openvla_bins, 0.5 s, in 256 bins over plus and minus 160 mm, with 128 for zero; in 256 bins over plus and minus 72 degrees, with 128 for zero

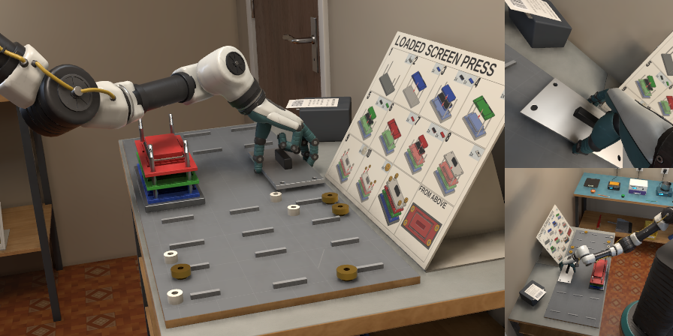R 59 -10 1395, 7 95 32, 97 -14 20, 84, tips 15 -2 125, 24 98 126, 7 98 125, -10 40 60, -21 40 54. Base. Camera 1327, -7 -95 -32

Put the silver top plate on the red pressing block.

125 88 114 128 128 128 185 128 128 128 128 128 128 128 128 128 128 129 127 128 129 126 128 128 128
